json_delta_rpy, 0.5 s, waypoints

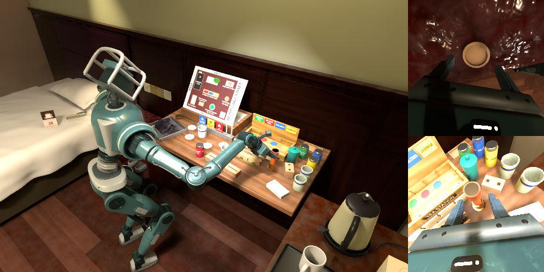R 637 -493 404, 75 -14 -64, -18 -98 1, 56. L 254 626 52, 0 0 -100, -18 -98 0, 93. Base. Camera -214 -1191 1239, 44 69 -57, 84 -54 0

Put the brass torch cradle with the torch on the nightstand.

{"right": {"position": {"x": 32.8, "y": 0.0, "z": -88.7}, "rotation": {"roll": 0.1, "pitch": 0.0, "yaw": 0.0}}, "left": {"position": {"x": 0.0, "y": -0.1, "z": -0.1}}, "base": {"forward": 0.0, "left": 0.2, "turn_left": 0.0}}
